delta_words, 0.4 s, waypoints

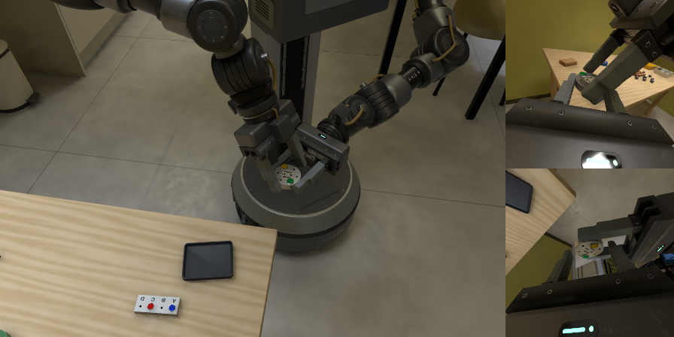R 46 533 455, 36 88 -30, 64 0 77, 66. L 47 549 456, -67 4 -74, -74 0 67, 49. Camera 707, -2 75 66, 100 3 0

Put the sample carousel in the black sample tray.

R right 0 tipaway 0 close 27 L right 0 close 10
